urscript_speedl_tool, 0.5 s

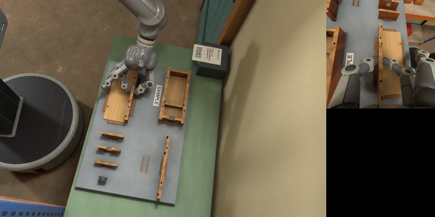R -28 908 436, -21 80 -56, -97 -12 20, 8, tips 0 -17 176, 30 99 175, 0 14 177, -30 96 176. Base. Camera 969, 9 93 37, 100 -9 0

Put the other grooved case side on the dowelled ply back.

speedl(in_tool([0.061, -0.008, -0.042, 0.16, -0.01, -0.24]), a=5)
rq_move(225)
set_thumb([0.000, -0.009, 0.001])
set_index([0.000, 0.021, -0.013])
set_middle([0.000, 0.015, 0.002])
set_ring([0.000, 0.026, -0.014])
set_base([0.000, 0.000, 0.000])
